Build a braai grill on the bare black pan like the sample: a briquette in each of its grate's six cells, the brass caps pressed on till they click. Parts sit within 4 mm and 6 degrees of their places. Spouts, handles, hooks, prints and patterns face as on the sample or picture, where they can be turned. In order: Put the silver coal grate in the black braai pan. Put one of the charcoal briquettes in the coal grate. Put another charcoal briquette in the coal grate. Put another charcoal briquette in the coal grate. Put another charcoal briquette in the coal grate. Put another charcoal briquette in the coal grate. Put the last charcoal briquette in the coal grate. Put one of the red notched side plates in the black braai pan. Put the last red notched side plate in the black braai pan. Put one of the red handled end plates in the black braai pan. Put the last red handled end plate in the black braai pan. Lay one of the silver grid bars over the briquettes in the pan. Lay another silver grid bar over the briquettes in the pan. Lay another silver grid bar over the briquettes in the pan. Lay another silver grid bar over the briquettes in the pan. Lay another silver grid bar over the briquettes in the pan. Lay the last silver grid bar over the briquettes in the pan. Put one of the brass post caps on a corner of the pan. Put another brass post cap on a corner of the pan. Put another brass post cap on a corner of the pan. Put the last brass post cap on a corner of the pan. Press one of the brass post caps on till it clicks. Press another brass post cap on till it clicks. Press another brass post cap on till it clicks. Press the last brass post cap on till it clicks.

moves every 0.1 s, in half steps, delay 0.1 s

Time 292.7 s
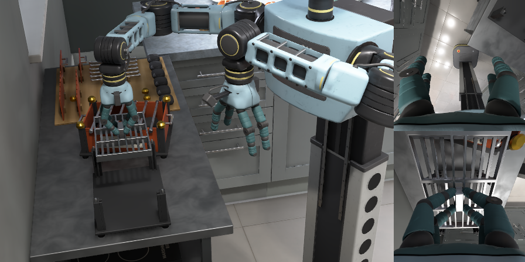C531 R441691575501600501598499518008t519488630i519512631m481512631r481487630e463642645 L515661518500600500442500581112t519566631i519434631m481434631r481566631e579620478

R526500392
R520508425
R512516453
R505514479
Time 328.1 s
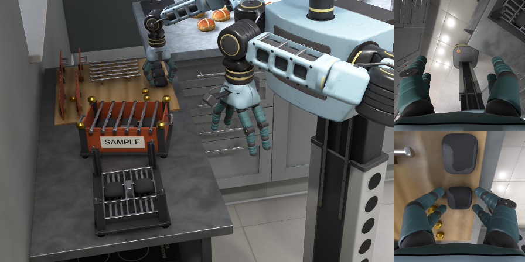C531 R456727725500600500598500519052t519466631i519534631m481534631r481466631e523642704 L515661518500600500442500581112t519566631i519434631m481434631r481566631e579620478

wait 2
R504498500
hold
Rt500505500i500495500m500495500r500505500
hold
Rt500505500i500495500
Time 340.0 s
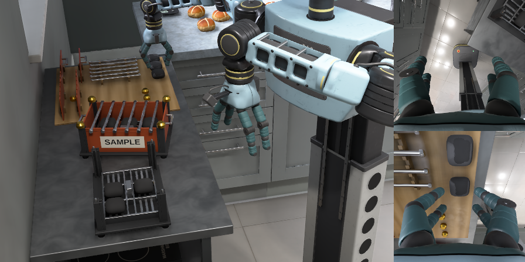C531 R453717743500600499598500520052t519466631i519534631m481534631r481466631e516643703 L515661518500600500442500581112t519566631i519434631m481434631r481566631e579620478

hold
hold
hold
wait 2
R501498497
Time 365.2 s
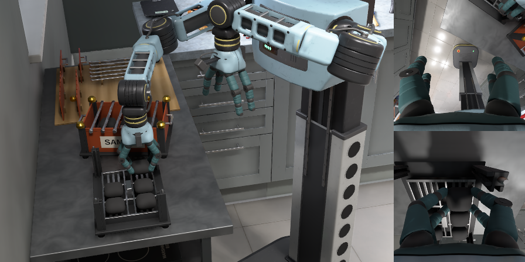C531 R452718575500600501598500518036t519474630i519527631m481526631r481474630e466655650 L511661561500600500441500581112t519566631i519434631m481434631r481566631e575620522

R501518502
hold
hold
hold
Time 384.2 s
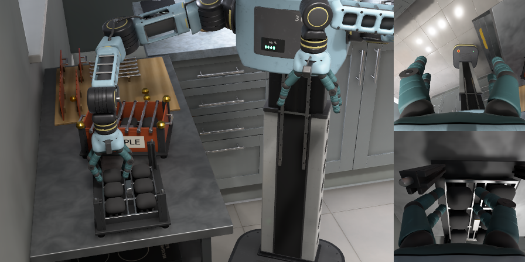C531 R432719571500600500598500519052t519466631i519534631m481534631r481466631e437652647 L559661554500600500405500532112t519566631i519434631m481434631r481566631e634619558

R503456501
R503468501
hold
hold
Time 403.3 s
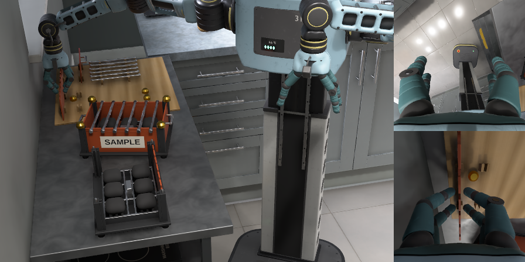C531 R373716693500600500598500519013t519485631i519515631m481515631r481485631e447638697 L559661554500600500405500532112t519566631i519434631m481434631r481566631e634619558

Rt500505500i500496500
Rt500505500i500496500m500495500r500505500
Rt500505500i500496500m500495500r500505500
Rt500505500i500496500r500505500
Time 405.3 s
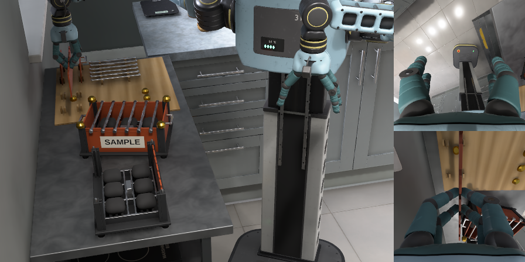C531 R390683676499600501598500519000t519494630i519508630m481507630r481494630e459624709 L559661554500600500405500532112t519566631i519434631m481434631r481566631e634619558

R544418397
R539436383
R539454374497500499500e464506465
R539472370
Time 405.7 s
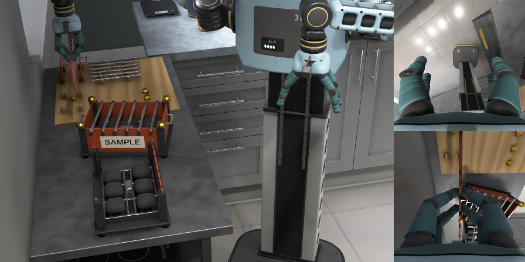C531 R396672658500600501598500519000t519494630i519508630m481507630r481494630e456621705 L559661554500600500405500533112t519566631i519434631m481434631r481566631e634619558

R539484370
R540494367
R542500366
R542506366
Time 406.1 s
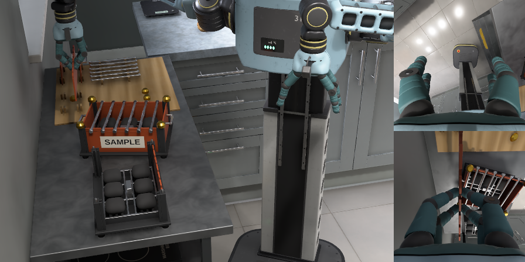C531 R402670636500600501598500519000t519494630i519508630m481507630r481494630e448624696 L559661554500600500405500533112t519566631i519434631m481434631r481566631e634619558

R541510369498502501500
R539514370
R539516370
R541518369
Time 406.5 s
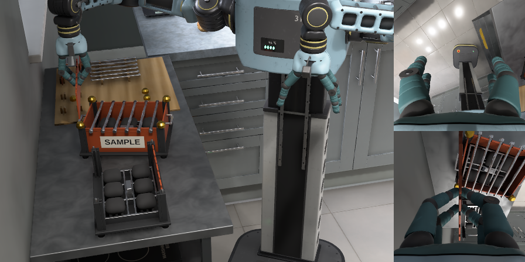C531 R407673616500600501598500518000t519495630i519508630m481507630r481494630e442630686 L559661554500600500405500533112t519566631i519434631m481434631r481566631e634619558

R542520371e469580379
R542522371e483570374
R542520371
R542520371
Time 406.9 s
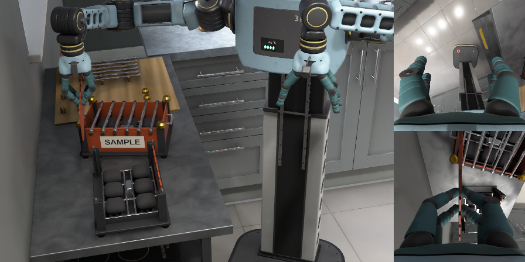C531 R414678592500600501598500518000t519495630i519508630m481507630r481494630e436646661 L559661554500600500405500533112t519566631i519434631m481434631r481566631e634619558

R542520371e513524372
R542522371
R540520372498500501500
R536520381
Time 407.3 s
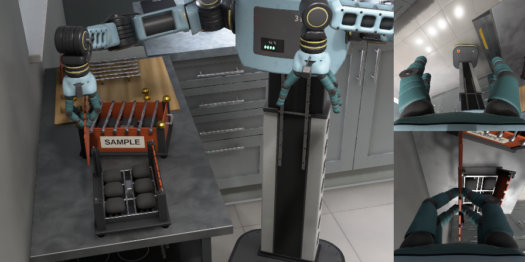C531 R420681573500600501598499518000t519495630i519508630m481507630r481494630e437650645 L559661554500600500405500532112t519566631i519434631m481434631r481566631e634619558

R532518396
R526518424
R518518452499500503500
R511512477
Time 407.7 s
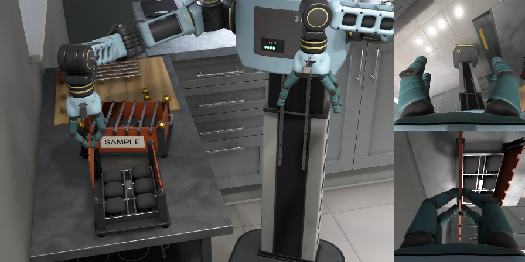C531 R425685555501600501598499517000t519495630i519508630m481507630r481494630e444650628 L559661554500600500405500532112t519566631i519434631m481434631r481566631e634619558

Rt500521488i500467476
hold
hold
hold
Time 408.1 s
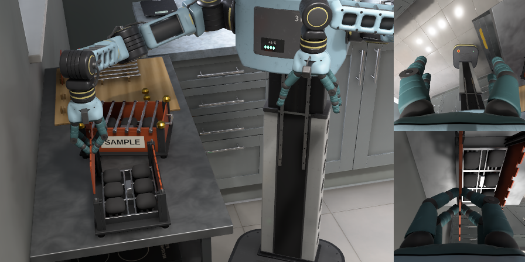C531 R425687553500600501598500517000t519494630i519508630m481507630r481494630e445650625 L559661554500600500405500533112t519566631i519434631m481434631r481566631e634619558

R501502502
R501508502499498498500
R502512504
R502512504501496497500
R502510504
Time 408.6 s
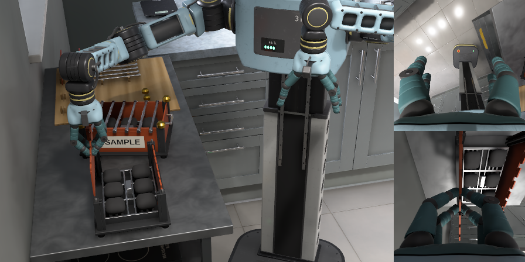C531 R425689553501600501598499518000t519494630i519508630m481507630r481494630e445651625 L559661554500600500405500533112t519566631i519434631m481434631r481566631e634619558

R504510503
R504510503
R504508503
R504504503
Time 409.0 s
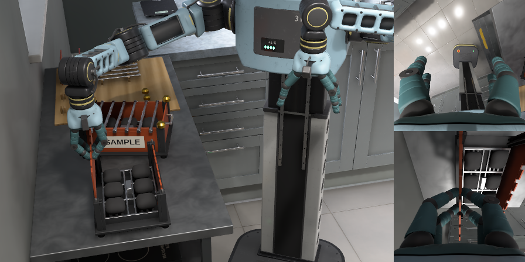C531 R425692553501600501598498519000t519494630i519508630m481507630r481494630e445652625 L559661554500600500405500533112t519566631i519434631m481434631r481566631e634619558

R504500503
hold
hold
hold
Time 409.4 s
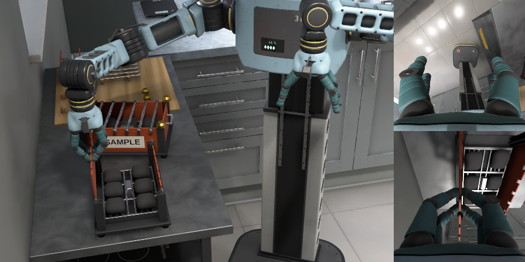C531 R424693553501600501598498519000t519494630i519508630m481507630r481494630e446652625 L559661554500600500405500532112t519566631i519434631m481434631r481566631e634619558

R504510503
R504526503
R504542503
R504550503
R504554503
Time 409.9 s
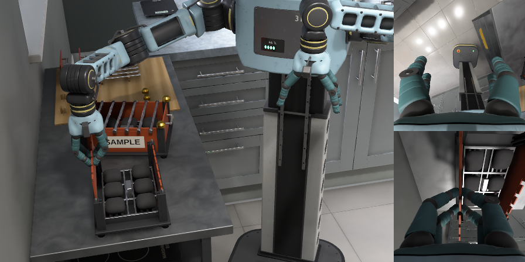C531 R424697553501600501598498519000t519494630i519508630m481507630r481494630e446654626 L559661554500600500405500533112t519566631i519434631m481434631r481566631e634619558

R504554503
R504550503
R504542503
R504532503
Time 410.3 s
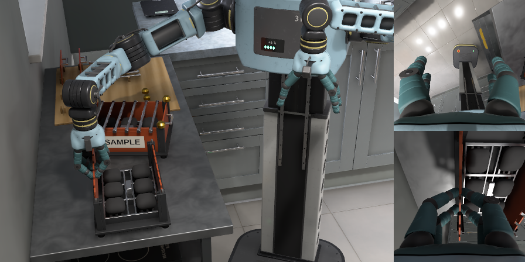C531 R425708553501600501598498519000t519494630i519508630m481507630r481494630e446658626 L559661554500600500405500533112t519566631i519434631m481434631r481566631e634619558

R504522503
R504512503
hold
hold
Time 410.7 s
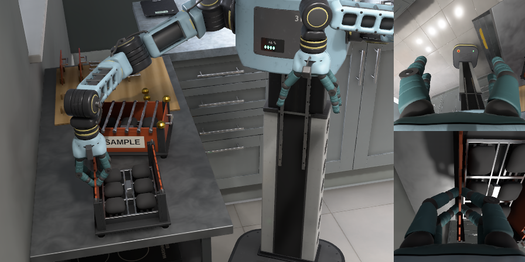C531 R425713553501600501598498519000t519494630i519508630m481507630r481494630e447659626 L559661554500600500405500532112t519566631i519434631m481434631r481566631e634619558

hold
R504498503t500516491i500473483m500473483r500526483
Rt500505498i500490496m500490496r500509496
Rt500499500i500501500m500501500r500499500
Rt500497500i500503500m500503500r500497500
Rt500495500i500505500m500505500r500495500
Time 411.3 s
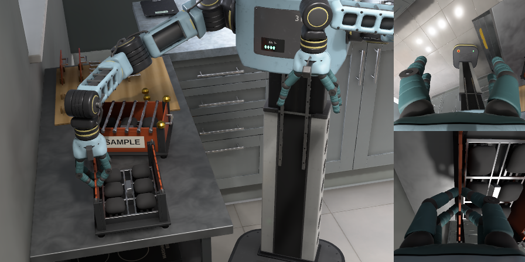C531 R425712553501600501598499519001t519492631i519509631m481509631r481492631e447659626 L559661554500600500405500533112t519566631i519434631m481434631r481566631e634619558

Rt500493500i500507500m500507500r500493500
Rt500493500m500505500
Rt500496500i500502500
R502494504
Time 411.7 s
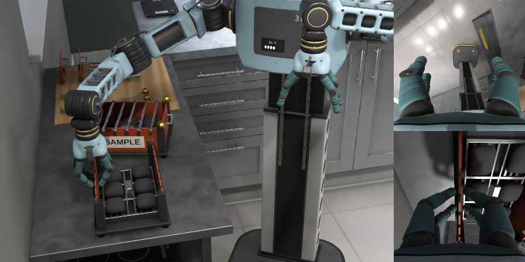C531 R425713553501600501598499519014t519485631i519516631m481515631r481486631e447659626 L559661554500600500405500533112t519566631i519434631m481434631r481566631e634619558

R502478504
R502456504
R503430501
R503414501
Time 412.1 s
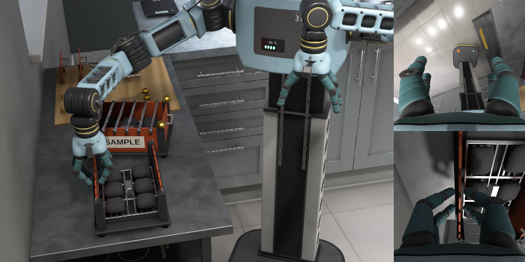C531 R425710553501600501598499519014t519485631i519515631m481515631r481484631e446658627 L559661554500600500405500533112t519566631i519434631m481434631r481566631e634619558

R504418503
R504436503
R504462503
hold
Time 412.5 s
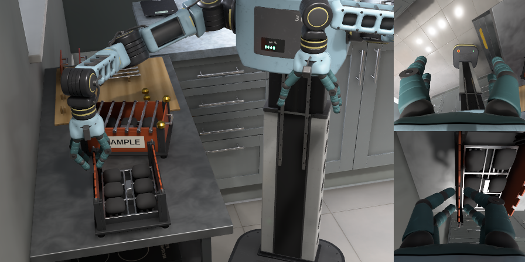C531 R425696553501600501598499519014t519485631i519515631m481515631r481484631e445653626 L559661554500600500405500533112t519566631i519434631m481434631r481566631e634619558

hold
R501496502
hold
hold
R504498503 B497498500
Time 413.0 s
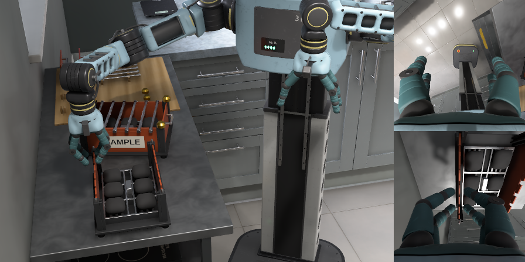C531 R425695553501600501598498519014t519485631i519515631m481515631r481484631e446653626 L559661554500600500405500533112t519566631i519434631m481434631r481566631e634619558

B489494500
B477487500
B465480500
B456475499
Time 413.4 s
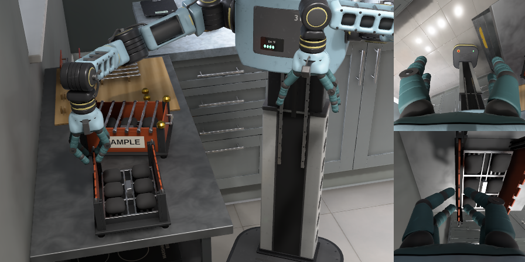C531 R424695557501600502598499519014t519485631i519515631m481515631r481484631e444653631 L558662557500600501405500532112t519566631i519434631m481434631r481566631e634619564

B451471499
B448469499
B448470500
B452473500
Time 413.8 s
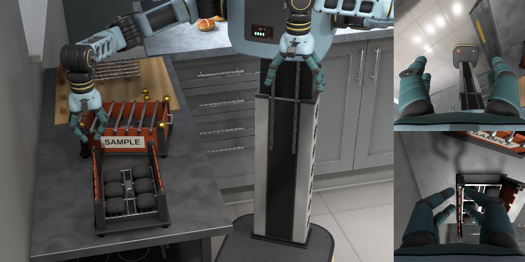C531 R418695587501600501598499519014t519485631i519515631m481515631r481484631e439653661 L552661587500600500406500533112t519566631i519434631m481434631r481566631e627619593

B458476499
B467481499
B478487500
B490494500
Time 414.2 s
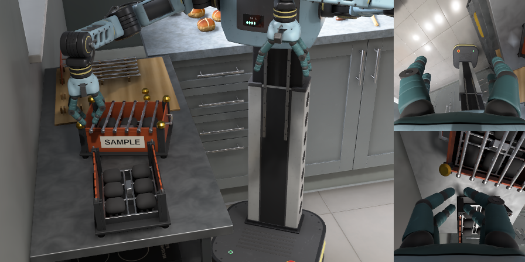C531 R415695605501600501598499519014t519485631i519515631m481515631r481484631e436653676 L549661605500600500406500533112t519566631i519434631m481434631r481566631e624619608

hold
hold
hold
hold
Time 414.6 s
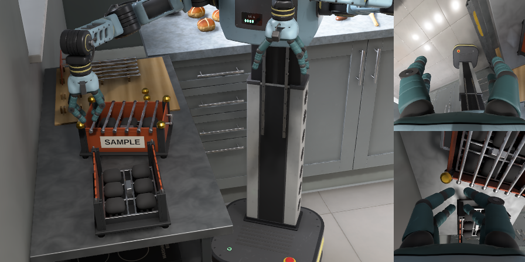C531 R414695606501600501598498519014t519485631i519515631m481515631r481484631e435653678 L549662605500600501406500533112t519566631i519434631m481434631r481566631e624619610

hold
hold
hold
hold
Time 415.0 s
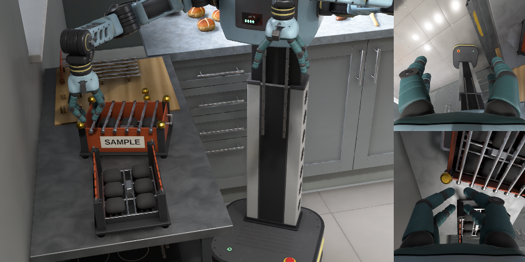C531 R414695607501600501598499519014t519485631i519515631m481515631r481484631e435653679 L548661607500600500406500533112t519566631i519434631m481434631r481566631e624619611

hold
hold
hold
R498498526
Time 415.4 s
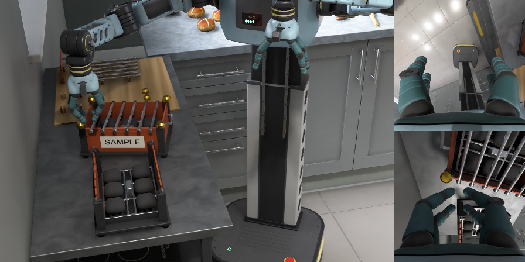C531 R414695607501600501598499519014t519485631i519515631m481515631r481484631e435653679 L548661606500600500406500533112t519566631i519434631m481434631r481566631e624619611

R492500547
R484504582
R476506611
R472506634
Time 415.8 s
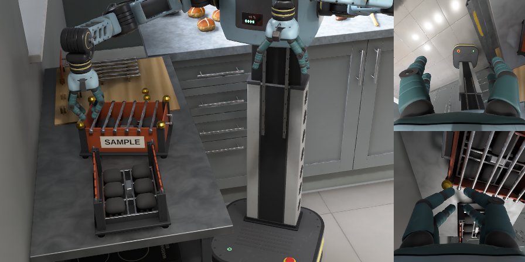C531 R413695613501600501598499519014t519485631i519515631m481515631r481484631e432654686 L548661606500600500406500533112t519566631i519434631m481434631r481566631e624619611

R470506643500500500500
R469506646
R469506646
R471504645
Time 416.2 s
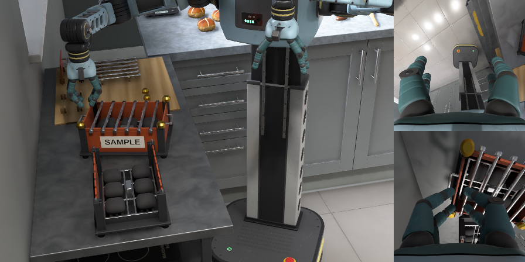C531 R407697638500600500598500519014t519485631i519515631m481515631r481484631e426649715 L548661607500600500406500533112t519566631i519434631m481434631r481566631e624619611

R471504645
R469504646
R469504646
R469504646
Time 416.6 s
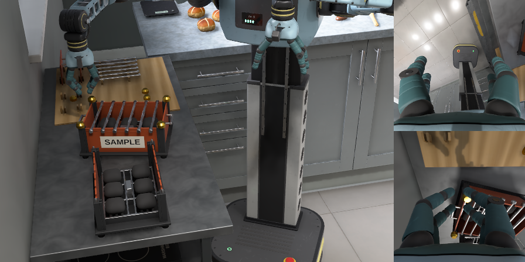C531 R402698659500600500598500519014t519485631i519515631m481515631r481484631e428638731 L548661607500600500406500533112t519566631i519434631m481434631r481566631e624619611

R471504645e549424578
R469506646e552438570
R471506645e552450563
R468506644e551460555
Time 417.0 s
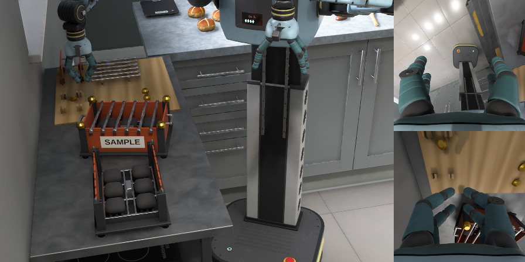C531 R396699682501600500598499519014t519485631i519515631m481515631r481484631e436624745 L548661607500600500406500533112t519566631i519434631m481434631r481566631e624619611

R470506643501500502500e547470548
R470506643
R471506645
R471504645
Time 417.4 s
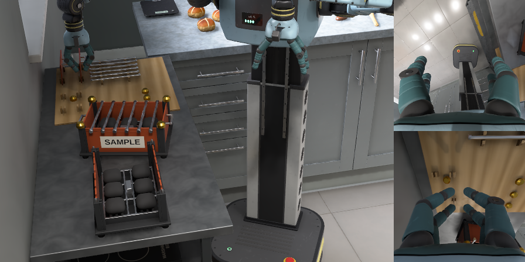C531 R391701706500600500598500519014t519485631i519515631m481515631r481484631e444618754 L548661607500600500406500533112t519566631i519434631m481434631r481566631e624619610

R471504645
R470506643
R469506642e517518525
R472506634
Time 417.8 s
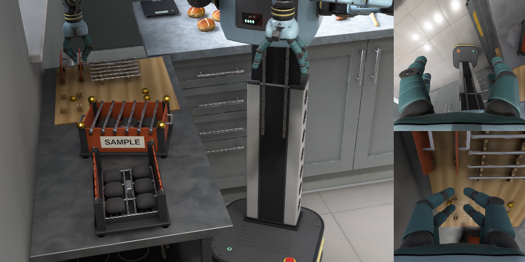C531 R385702730500600499598500519014t519485631i519515631m481515631r481484631e449617759 L548661607500600500406500533112t519566631i519434631m481434631r481566631e624619610

R476508620
R483514590
R489518557
R497516529
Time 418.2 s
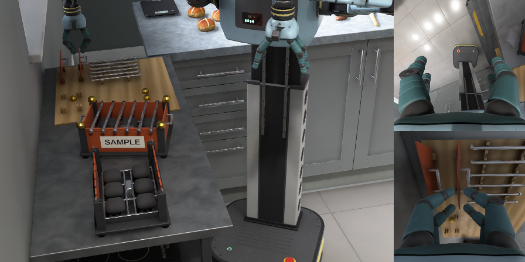C531 R380704752500600500598500519014t519485631i519515631m481515631r481484631e450621762 L548661607500600500406500533112t519566631i519434631m481434631r481566631e624619610

R499508512
hold
hold
hold
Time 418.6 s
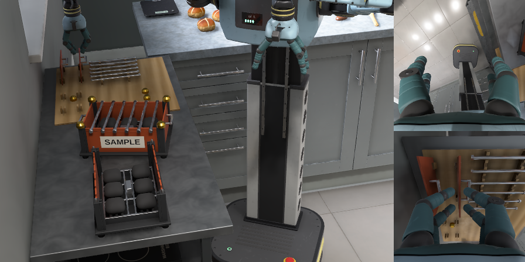C531 R379706754500600500598500519014t519485631i519515631m481515631r481484631e450622762 L548661607500600500406500533112t519566631i519434631m481434631r481566631e624619610

Re504512507
Re509532518
Re514554527
Re516564528
Re515570524
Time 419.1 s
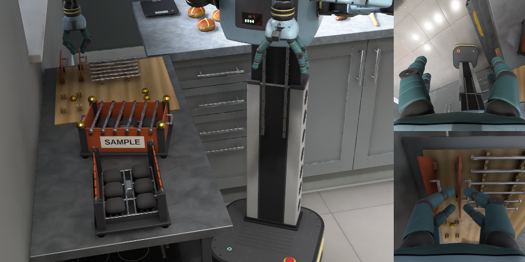C531 R379706754500600500598500519014t519485631i519515631m481515631r481484631e451626764 L548661607500600500406500533112t519566631i519434631m481434631r481566631e624619610

Re512574519
Re510574515
Re508578507 Le497504499
Re505570502
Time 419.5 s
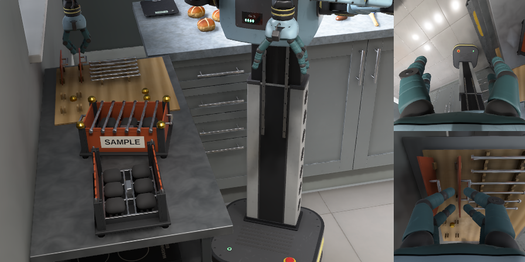C531 R379706754500600500598500519014t519485631i519515631m481515631r481484631e454638768 L548661607500600500406500533112t519566631i519434631m481434631r481566631e624619610

hold
hold
hold
hold
